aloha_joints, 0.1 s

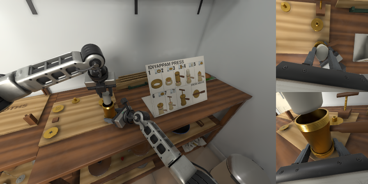R joints 28 -11 -40 68 -129 41 -45, 483 216 28, 31 86 -41, 94 -34 0, 69. L joints 79 47 -71 108 -112 99 75, 484 217 176, 29 11 -95, 33 -94 0, 38. Torso joints 394. Base. Camera 126 12 481, 79 11 -61, 14 -99 0
[1.373, 0.821, -1.232, 1.892, -1.954, 1.728, 1.315, 0.34, 0.491, -0.193, -0.705, 1.191, -2.247, 0.717, -0.794, 0.63, 0.394, 0.000, 0.000, 0.000]

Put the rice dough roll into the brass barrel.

[1.352, 0.832, -1.234, 1.894, -1.958, 1.704, 1.304, 0.32, 0.492, -0.193, -0.706, 1.192, -2.250, 0.719, -0.791, 0.54, 0.394, 0.000, 0.000, 0.000]
